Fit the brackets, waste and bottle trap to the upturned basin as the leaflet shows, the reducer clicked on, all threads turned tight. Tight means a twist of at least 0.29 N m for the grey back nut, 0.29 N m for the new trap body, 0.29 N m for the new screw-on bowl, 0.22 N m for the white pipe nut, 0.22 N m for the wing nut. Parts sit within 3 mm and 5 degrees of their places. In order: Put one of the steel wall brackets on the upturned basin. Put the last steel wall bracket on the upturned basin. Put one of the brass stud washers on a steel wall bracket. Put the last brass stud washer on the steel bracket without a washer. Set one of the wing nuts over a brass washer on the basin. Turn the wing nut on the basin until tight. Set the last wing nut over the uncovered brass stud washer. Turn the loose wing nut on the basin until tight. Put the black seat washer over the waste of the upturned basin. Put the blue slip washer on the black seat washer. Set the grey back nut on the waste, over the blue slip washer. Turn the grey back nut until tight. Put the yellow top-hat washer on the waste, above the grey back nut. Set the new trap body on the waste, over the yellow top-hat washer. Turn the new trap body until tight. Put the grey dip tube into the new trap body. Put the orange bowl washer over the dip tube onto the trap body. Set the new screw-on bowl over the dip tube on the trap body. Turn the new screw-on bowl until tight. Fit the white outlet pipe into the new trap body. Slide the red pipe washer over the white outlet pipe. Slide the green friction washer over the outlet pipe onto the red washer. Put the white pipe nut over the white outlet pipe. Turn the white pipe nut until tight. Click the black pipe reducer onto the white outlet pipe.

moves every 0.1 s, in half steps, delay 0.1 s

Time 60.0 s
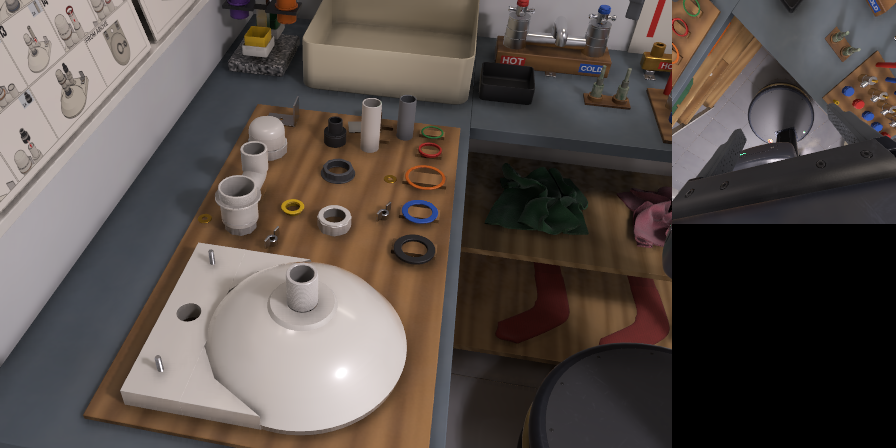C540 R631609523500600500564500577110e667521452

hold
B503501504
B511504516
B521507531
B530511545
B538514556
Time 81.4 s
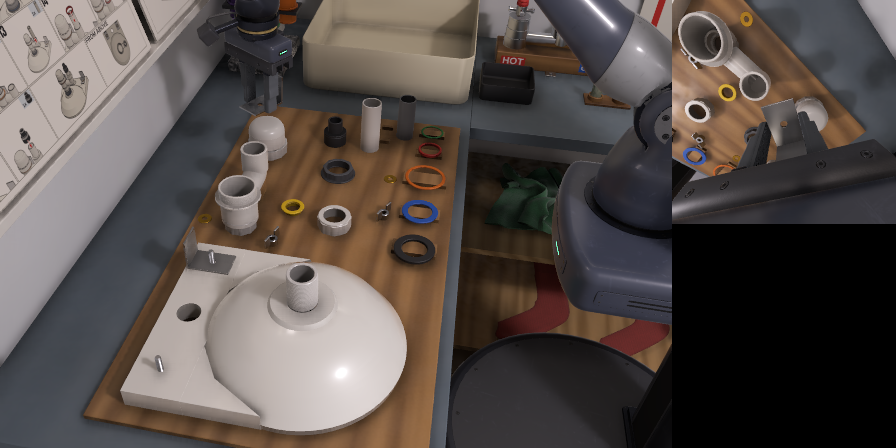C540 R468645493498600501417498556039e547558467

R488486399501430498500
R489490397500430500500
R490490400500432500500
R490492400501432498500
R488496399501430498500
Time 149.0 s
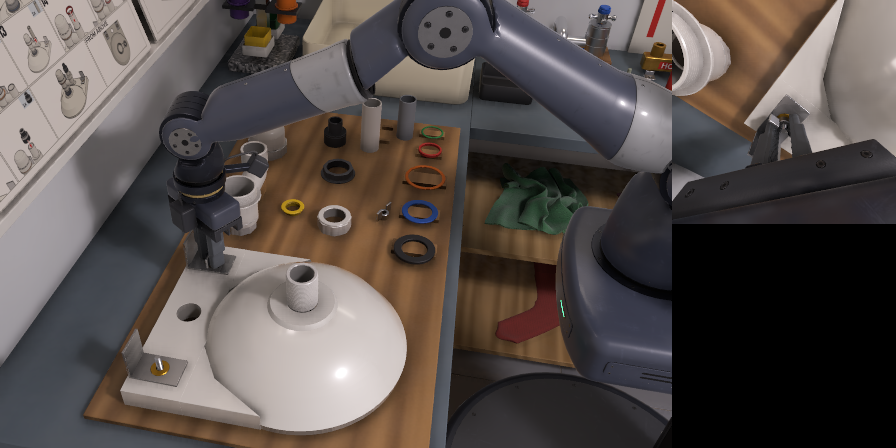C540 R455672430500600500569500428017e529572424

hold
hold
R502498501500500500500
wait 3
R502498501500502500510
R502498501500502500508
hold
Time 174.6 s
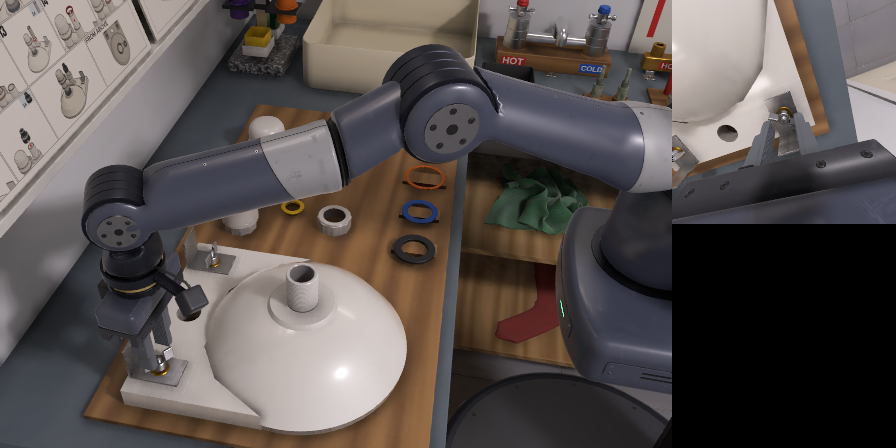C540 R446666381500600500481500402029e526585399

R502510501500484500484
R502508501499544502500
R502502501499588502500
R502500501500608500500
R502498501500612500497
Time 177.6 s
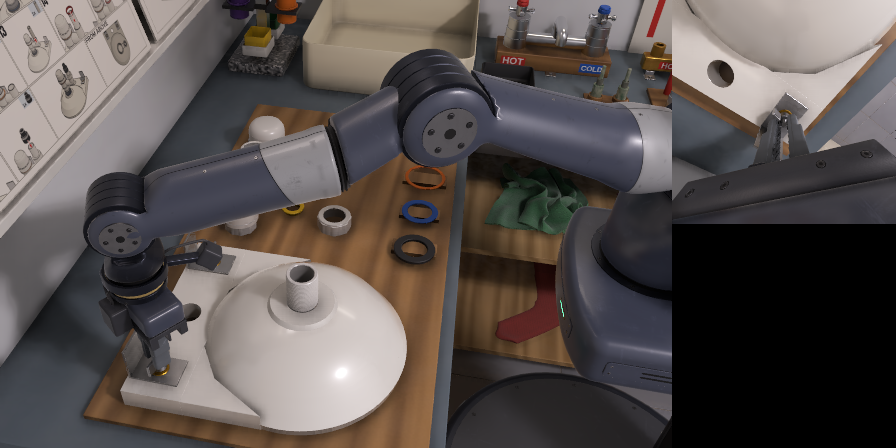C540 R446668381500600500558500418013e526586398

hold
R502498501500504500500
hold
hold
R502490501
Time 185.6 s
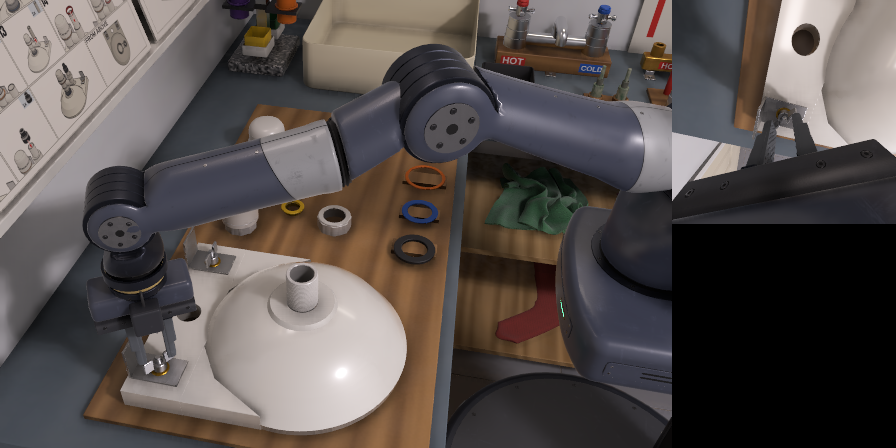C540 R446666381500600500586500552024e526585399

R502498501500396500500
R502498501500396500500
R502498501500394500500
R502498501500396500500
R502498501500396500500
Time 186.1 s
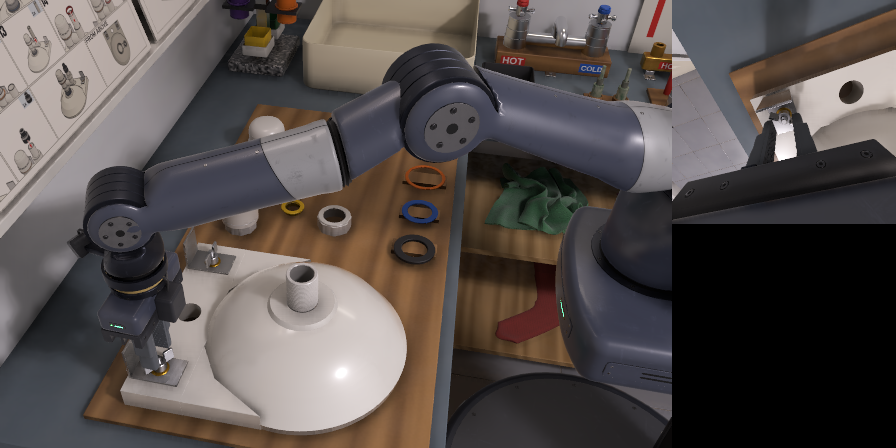C540 R446666381500600500514500599024e526585399

R503500502500404500500
R503508502500438500500
R502518501
R502524501
R502522501
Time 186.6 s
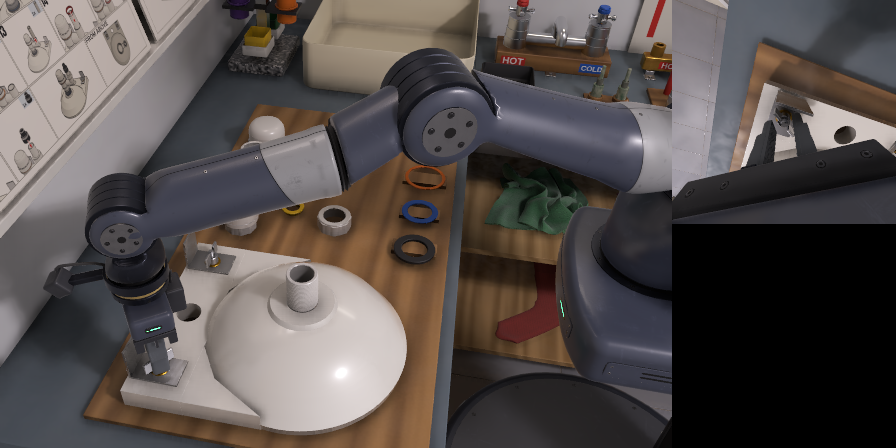C540 R446670381500600500459500591024e525587399

R502512501
R502502501
hold
R503498502500500500487
hold
hold
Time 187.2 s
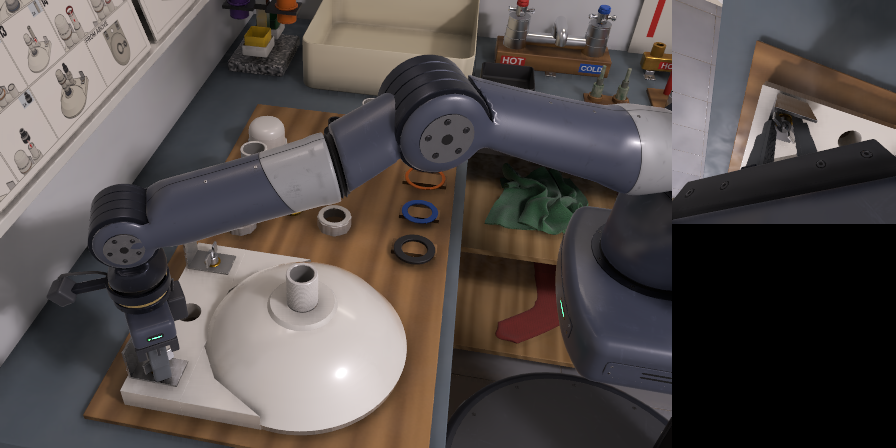C540 R446672381500600500459500591024e525588398

hold
R502496501500506500500
R502496501500544500494
R502496501499586502500
R502496501499604502500
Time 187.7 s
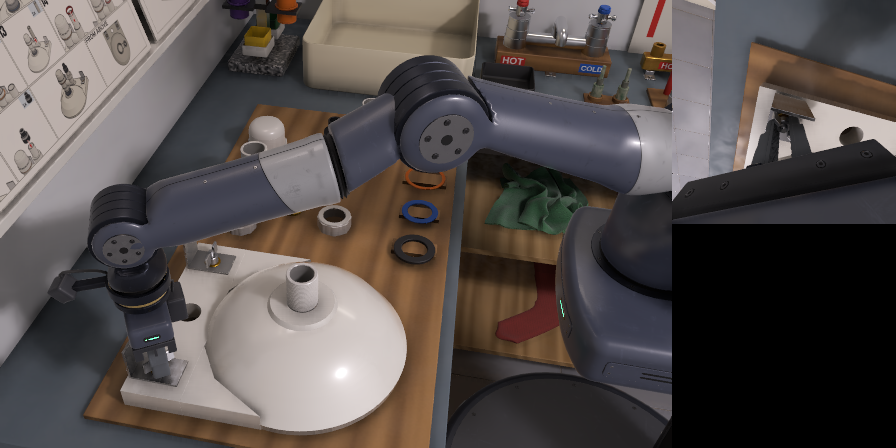C540 R446672381500600500481500598016e525588399

R502496501500606500500
R502496501500608500500
R502496501500608500500
R502496501500610500500
R502496501502608501500
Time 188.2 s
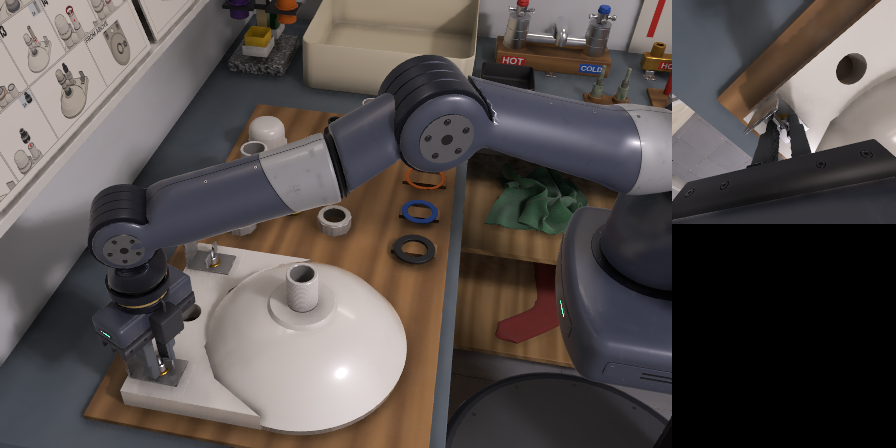C540 R446672381500600500573500568016e525588398

R502496501502608501500
R502496501499604502500
R502496501499590502500
R502496501500572500500
R503498502500552500500
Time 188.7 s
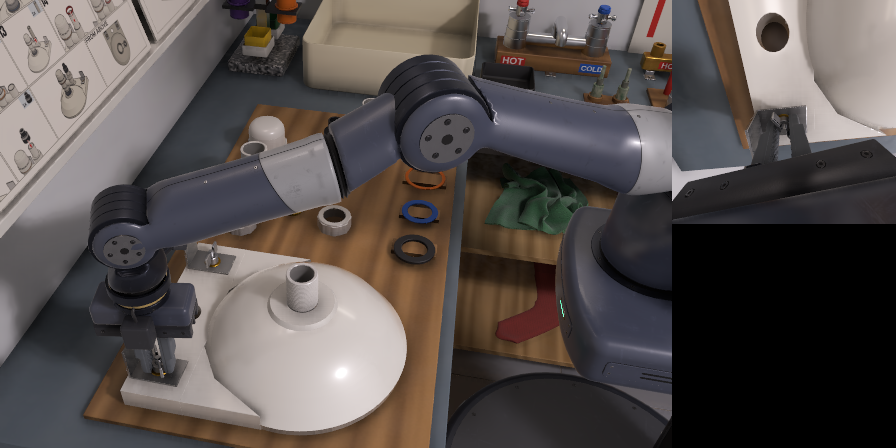C540 R446672381500600500599500484017e525588398

R502498501500534500500
R502498501500520500500
hold
hold
R502498501500502500510
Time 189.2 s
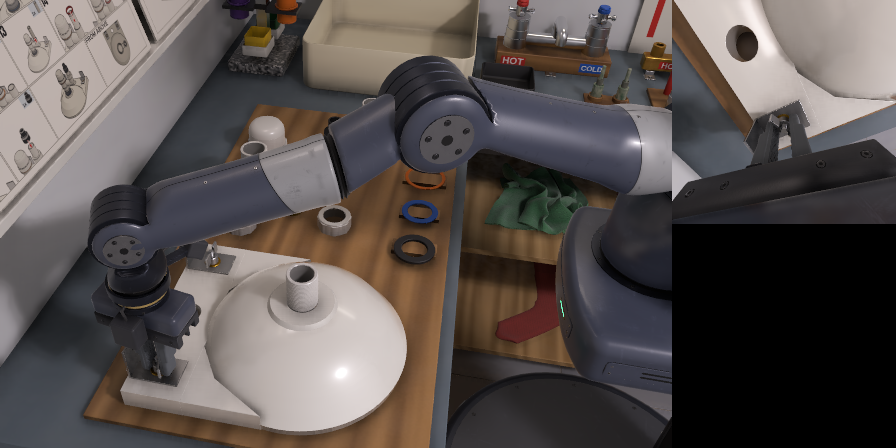C540 R446672381500600500593500464017e525588398

R502498501500502500508
R503498502
hold
hold
hold
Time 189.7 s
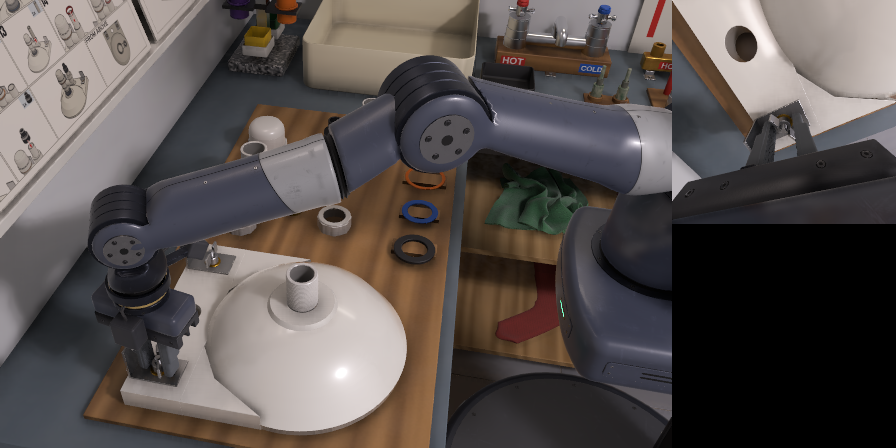C540 R446672381500600500593500463025e525588398

R502474501
R502448501
R505424503
R514412508
R529414521500490500500
R547424534500480500500
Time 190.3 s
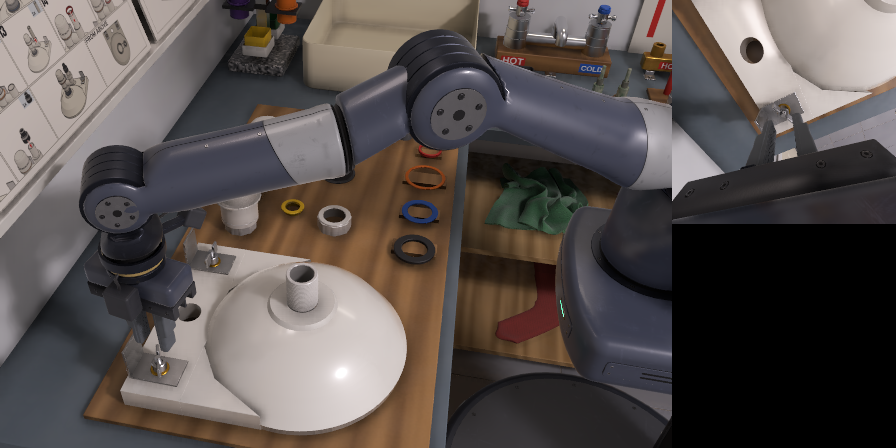C540 R447657381500600500593500463025e528579399

R564440545500472500500
R578454553500466500500
R583470556500464500500
R585480557501464498500
R585492557501464498500
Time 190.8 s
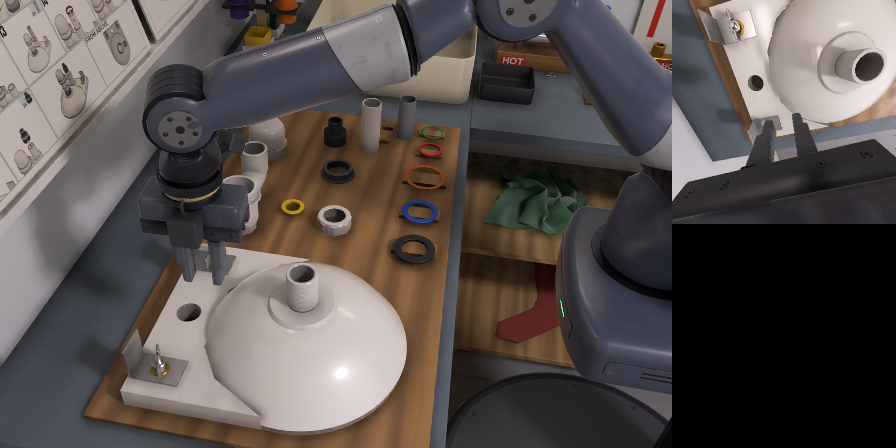C540 R463643394499600500599501489025e542553406

R586498560501464498540
R585502557501464498540
R585506557499462497540
R585510557498462499540
R583512556500464500532
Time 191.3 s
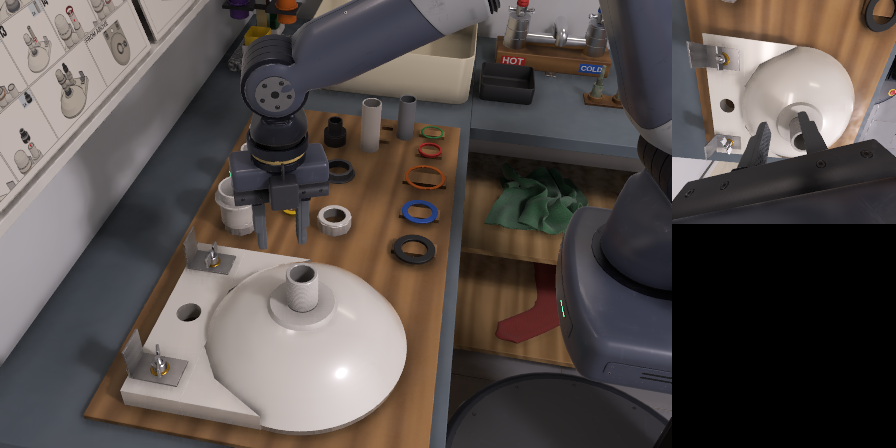C540 R488643411500600500596500527048e560536416

R583516556501464498500
R582520558501462498500
R582526558500464500500
R583528556500464500500
R581534555500464500500
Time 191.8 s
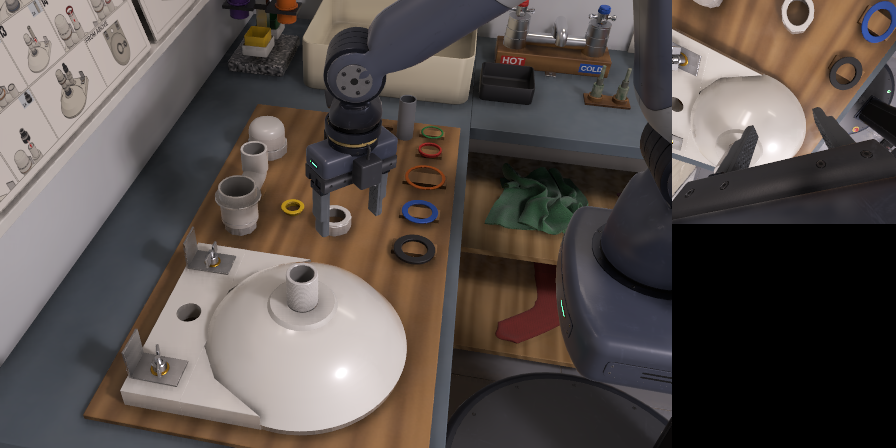C540 R510649427500600499581501558076e571530422

R580538554501464498500
R578546553501464498500
R573552550500468500500
R558558540500478500500
R540558527503490499500
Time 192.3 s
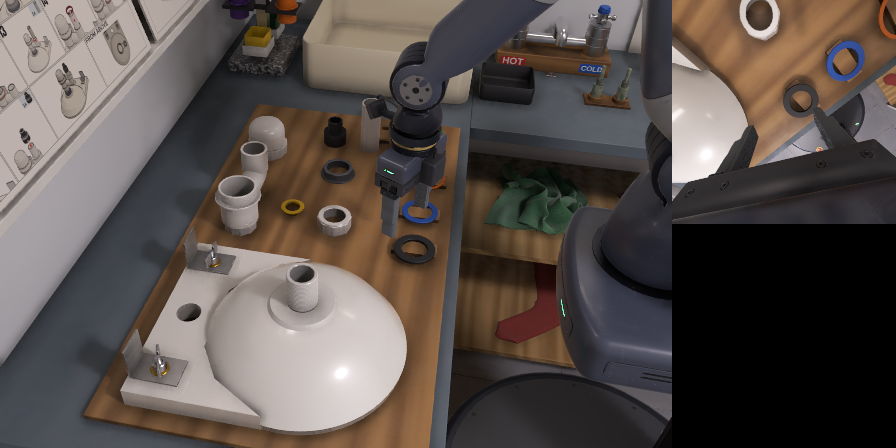C540 R530661442500600499559501581076e572531430

R522552515503496499500
R509540505
R502520501
hold
hold
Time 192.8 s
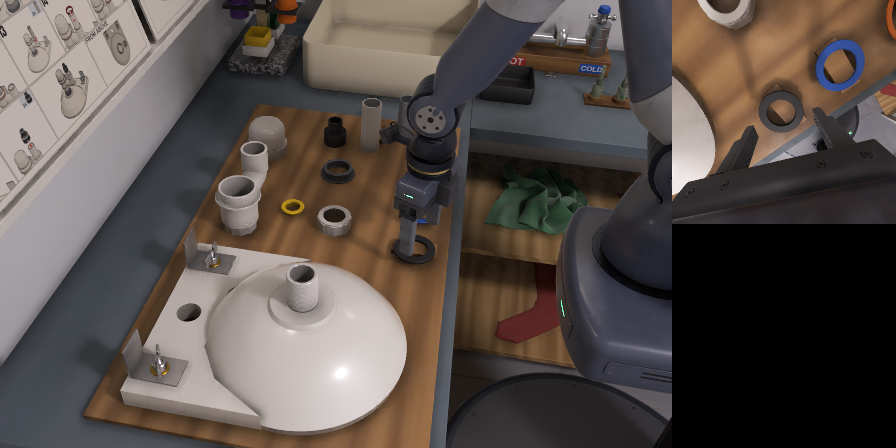C540 R534672445500600500557500582076e565535434

hold
hold
R500500500
hold
R500500500
R500500500
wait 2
R497512501
R495526502
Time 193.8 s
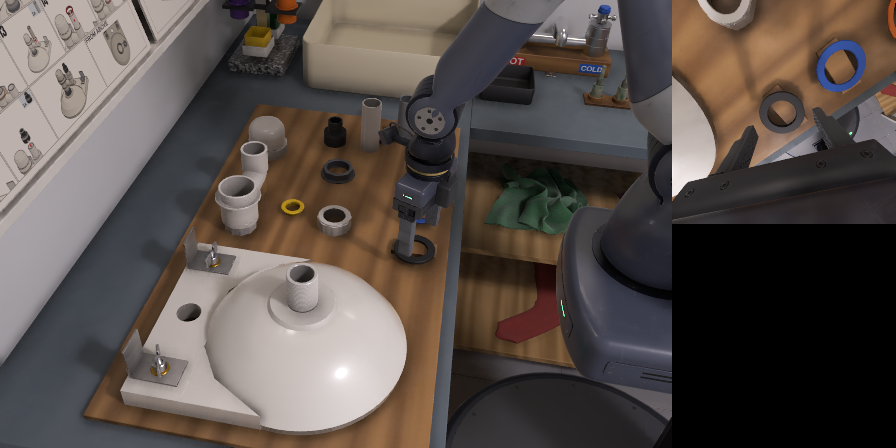C540 R533673445500600500557500582076e564536434

R495530502
R498526499
R503516499
R502508501
hold
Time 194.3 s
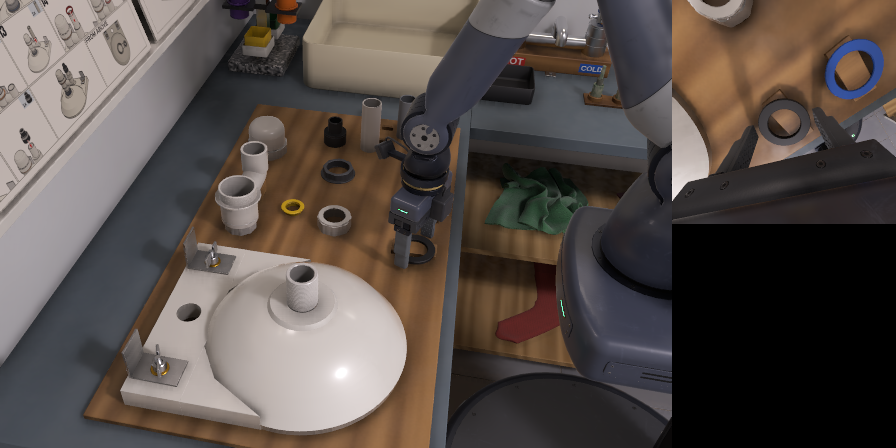C540 R533679445500600500557500582076e558540436

hold
R502498501500500500486
hold
hold
R501500498
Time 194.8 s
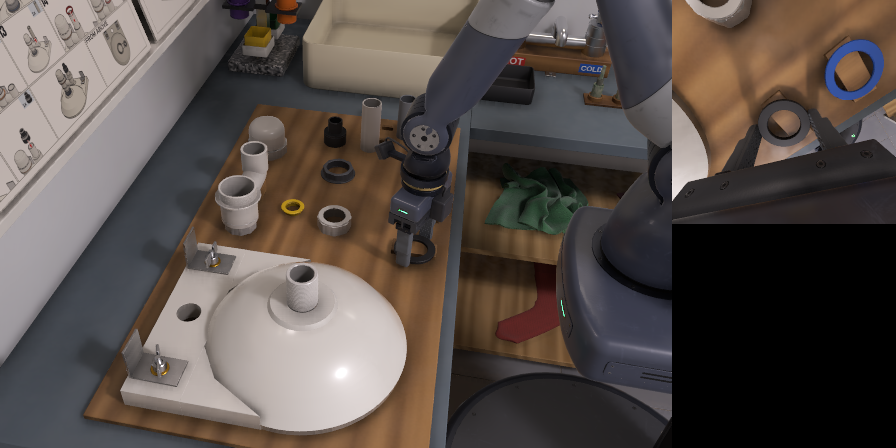C540 R533679445500600500557500582065e558540436

hold
hold
R502500501
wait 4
R500478500
R498454496
R487434486
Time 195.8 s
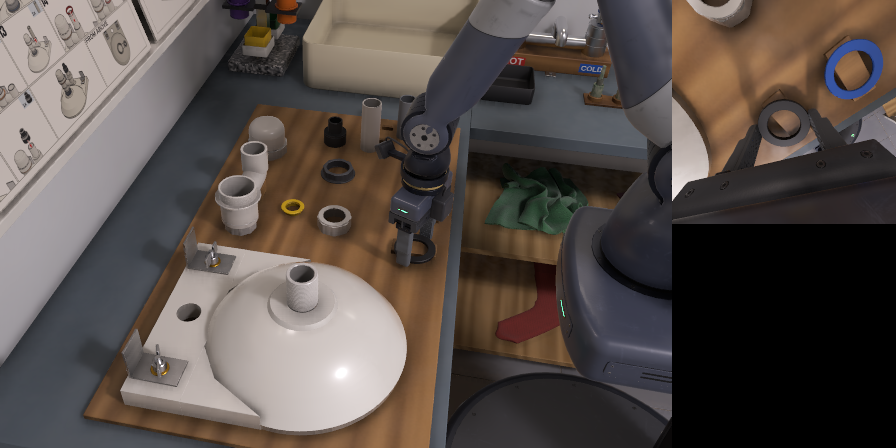C540 R532676445500600500557500582065e562537434

R476426473
R465424460
R456430452
R448434445
R446440442
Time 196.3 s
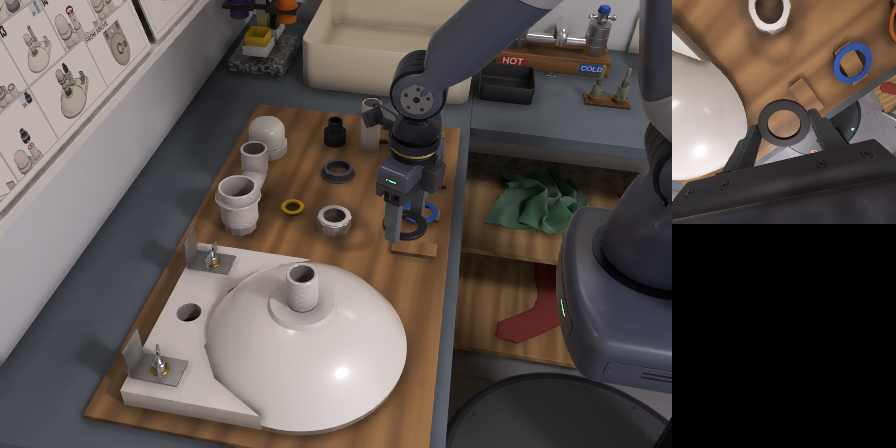C540 R525658436500600501557499582065e572530425

R443446438
R442450435
R442456435
R441458434
R437462432
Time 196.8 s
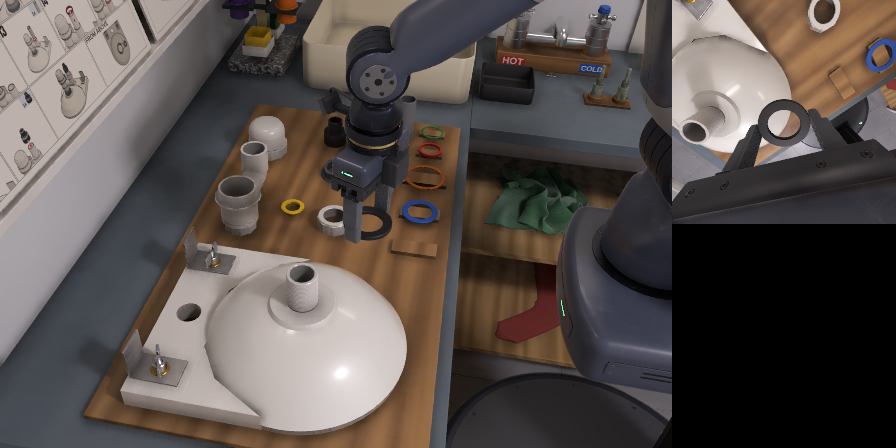C540 R510644418500600501557499582065e573529417

R437468432
R443478438
R450486446
R464500461
R478512474
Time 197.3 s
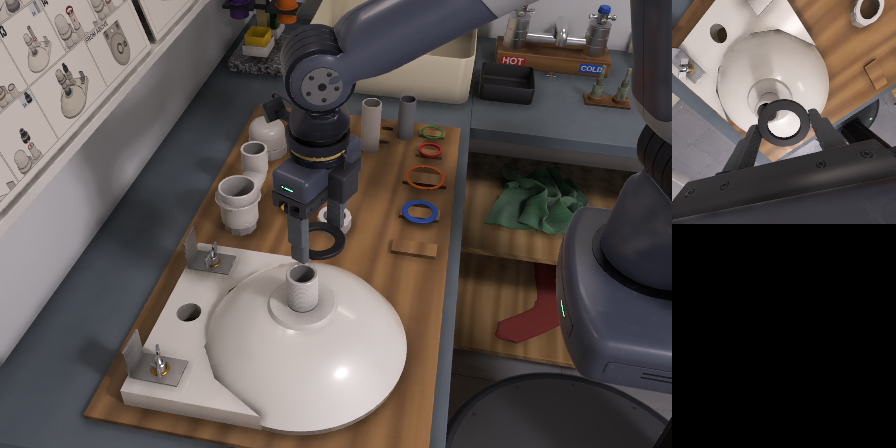C540 R493636399500600500557499582065e564534410

R489520487
R498524496499500502500
R502516501
hold
hold
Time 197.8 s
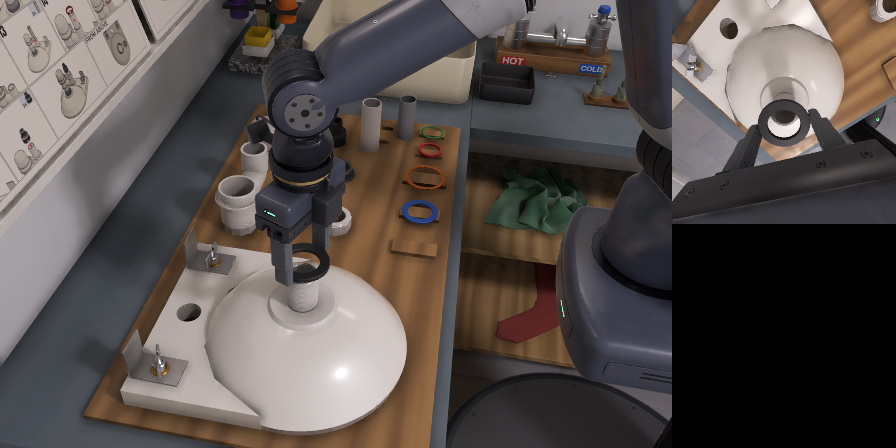C540 R491641397500600500557500582065e561536409

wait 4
R502498504
hold
hold
hold
R499508502
R497518505
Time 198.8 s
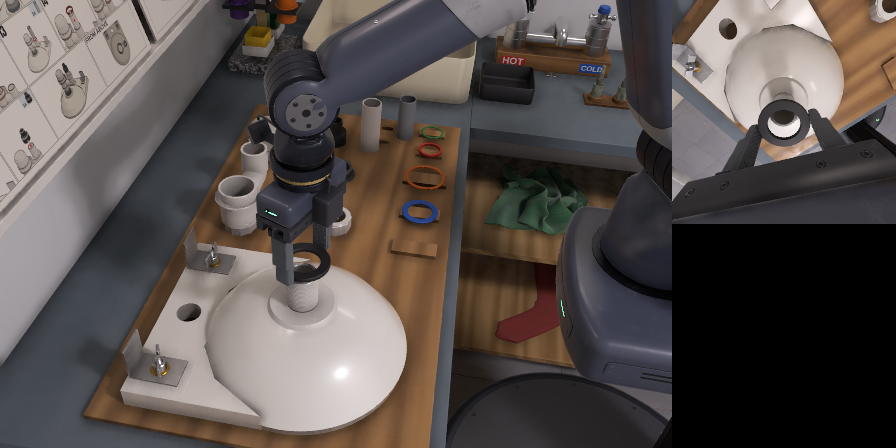C540 R491641397500600500557500582065e561536409

R497520505
R501514503
R502512501
R502510501
R502506501
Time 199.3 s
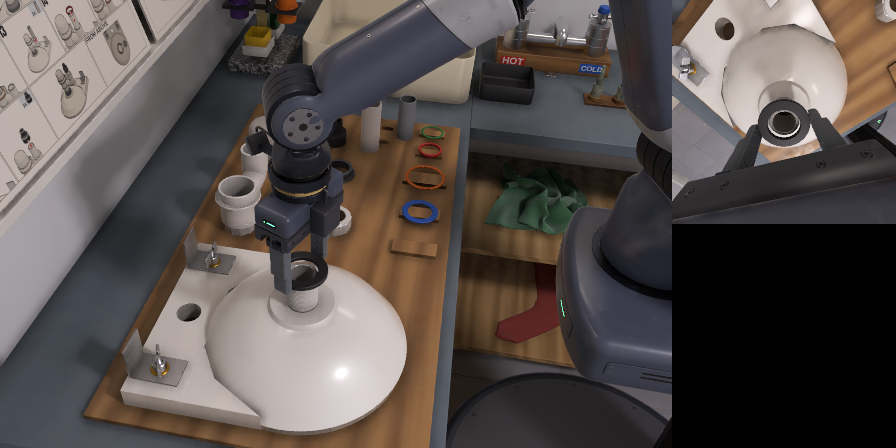C540 R490646397500600500557500582065e559538409

hold
hold
hold
R502514501
R502530501
R502538501
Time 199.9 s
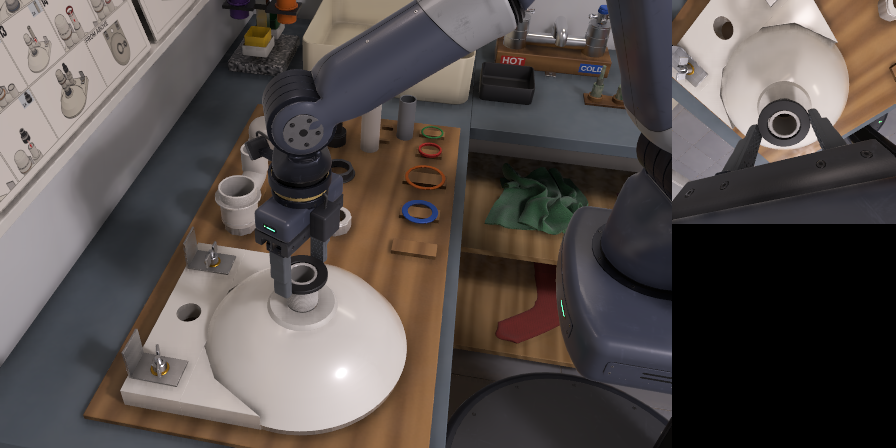C540 R490648397500600500557500582065e558539408

R502536501
R502534501
R503528502
R503516502
R502504501
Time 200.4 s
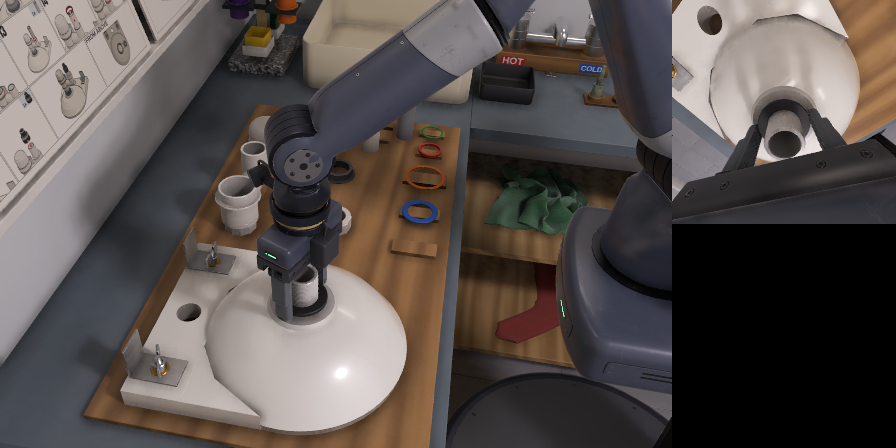C540 R490658398500600500557500582065e553543408

hold
hold
R502498501500500500510
hold
hold
hold
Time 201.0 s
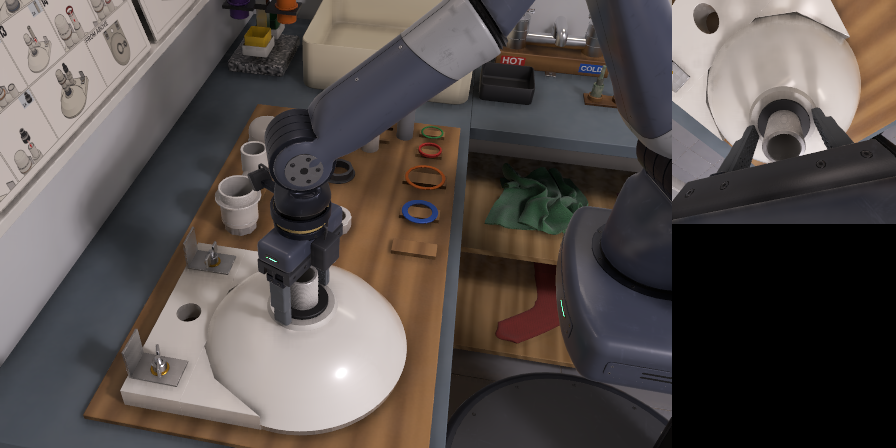C540 R490658397500600500557500582075e553543408

hold
hold
R502478501
R502452504
R508432509
R516424521
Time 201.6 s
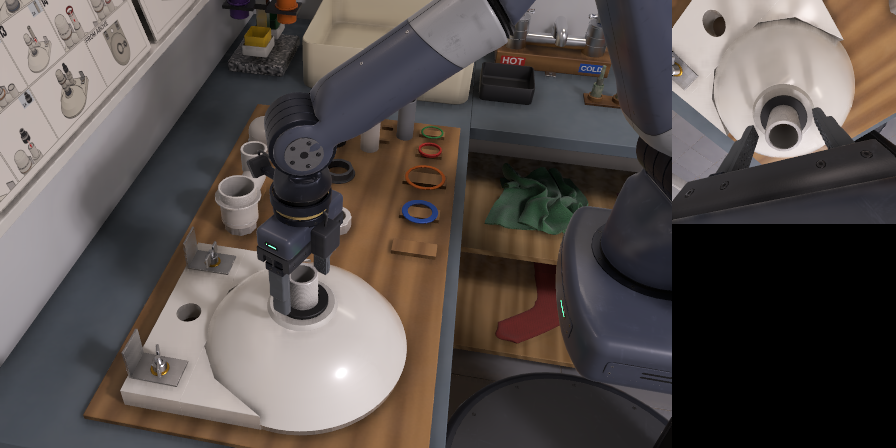C540 R490652398500600500557500582075e555541408

R528428539
R539440557
R550462570
R557480578
R559494582
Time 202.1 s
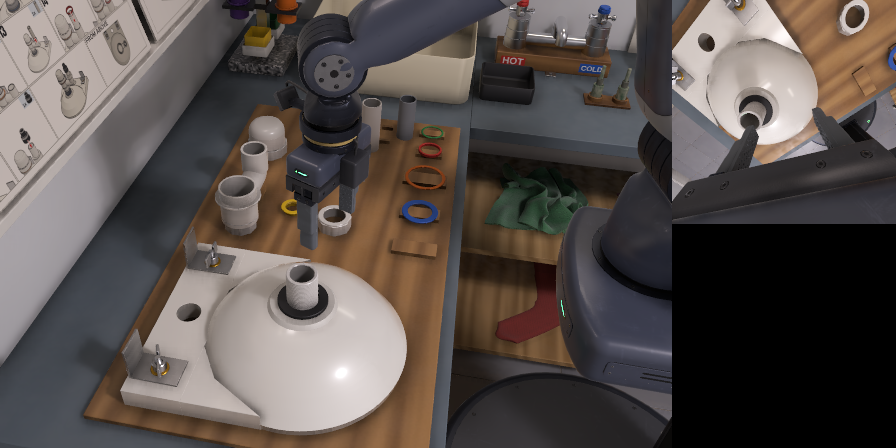C540 R501636414500600500557500582075e572530416

R559504582500500500497
R561514583
R559522582
R558528581
R557532578
